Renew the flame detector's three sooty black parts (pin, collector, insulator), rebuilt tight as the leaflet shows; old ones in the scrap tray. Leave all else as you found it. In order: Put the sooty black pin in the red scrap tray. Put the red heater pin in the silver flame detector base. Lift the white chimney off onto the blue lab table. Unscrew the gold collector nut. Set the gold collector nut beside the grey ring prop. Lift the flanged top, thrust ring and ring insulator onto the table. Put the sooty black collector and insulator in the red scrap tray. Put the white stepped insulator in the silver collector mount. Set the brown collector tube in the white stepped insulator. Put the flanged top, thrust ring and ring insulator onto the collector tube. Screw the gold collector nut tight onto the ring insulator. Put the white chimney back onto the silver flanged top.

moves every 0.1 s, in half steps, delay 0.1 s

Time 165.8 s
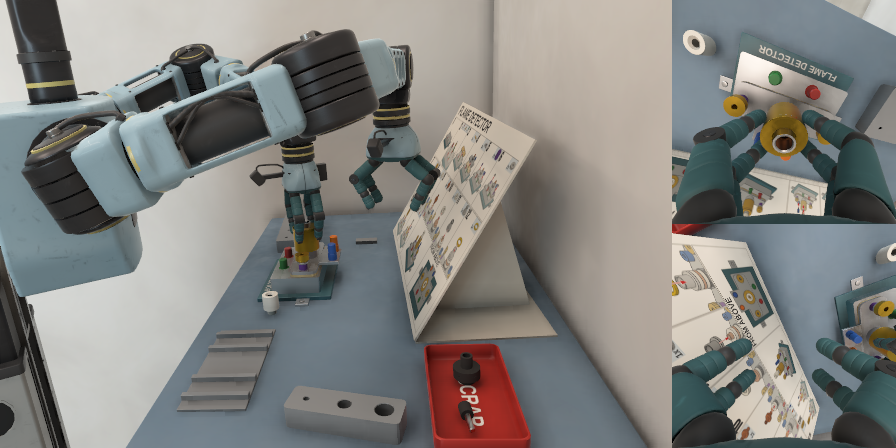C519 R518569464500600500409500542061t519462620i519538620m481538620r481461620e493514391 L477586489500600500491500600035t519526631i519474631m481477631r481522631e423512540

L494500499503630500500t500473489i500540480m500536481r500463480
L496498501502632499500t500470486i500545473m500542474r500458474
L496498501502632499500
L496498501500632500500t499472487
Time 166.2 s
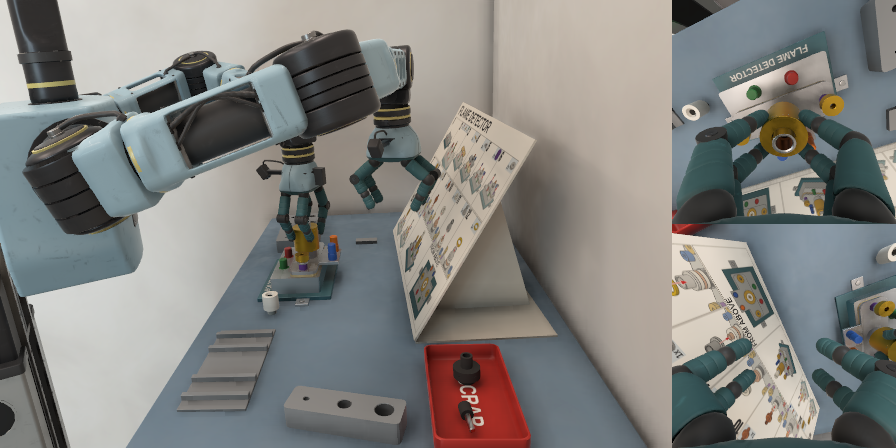C519 R518569463500600500409500542061t519462620i519538620m481538620r481461620e493514391 L477586489500600500560500580029t520522630i519477631m481480630r481520630e423515541

L497498502501630502500i500544473e502514503
L497498502501630502500
L497498502502630499500
L498498504502632499500
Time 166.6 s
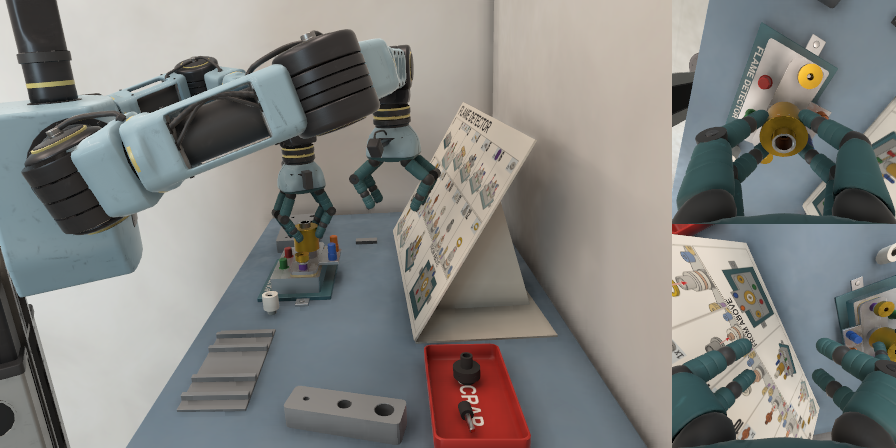C519 R518569463500600500409500542061t519462620i519538620m481538620r481461620e493514391 L477586488500600500598500520029t520522630i519477631m481480630r481519630e424517542

L498498504502632499500
L498498504502632499500e501508502
L501498504500630500500
L501498504500628500500
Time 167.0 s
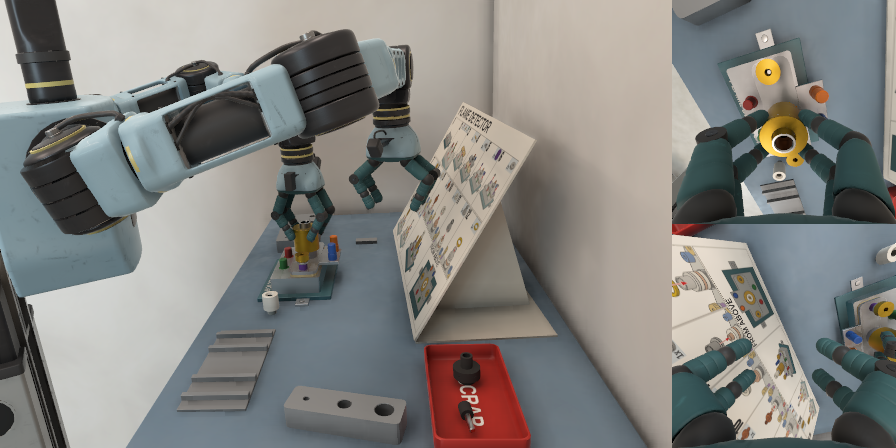C519 R518569463500600500409500542061t519462620i519538620m481538620r481461620e493514391 L476586488500600500585500448029t520522630i519477631m481480630r481519630e424519543

L501498504500612500500
L501498504502594499500
L502498503502578499500
L502498503500572500500
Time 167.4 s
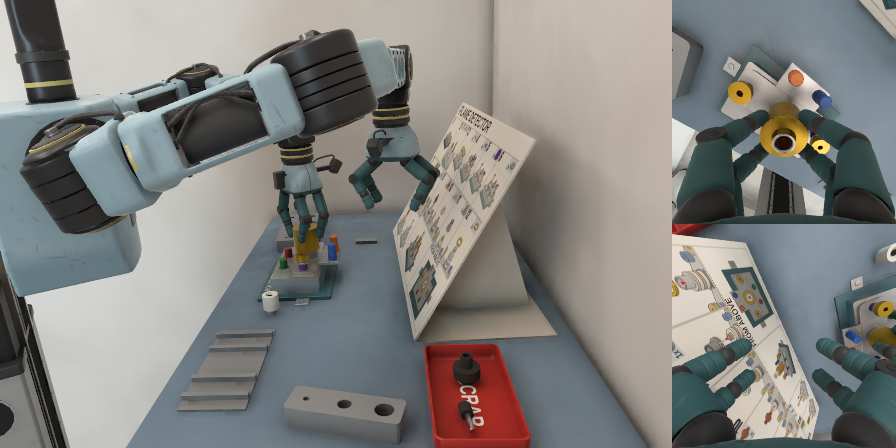C519 R517569464500600500409500542061t519462620i519538620m481538620r481461620e493514391 L476586489500600501543501410029t520522630i519477631m481480630r481520630e424521543

L502498503500570500500
L502498503500570500500
L504498502502570499500
L503498500500566500500
